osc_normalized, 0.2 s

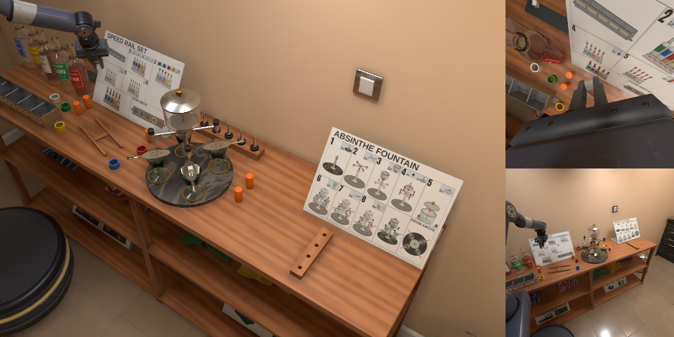R 601 -240 220, 24 22 -95, 68 -73 0, 15. Base. Camera -400 -1665 1290, 58 41 -71, 57 -82 0

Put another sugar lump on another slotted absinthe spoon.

[-0.154, -0.321, -0.040, 0.020, -0.022, -0.293, 0.81, 0.000, 0.000, 0.000]
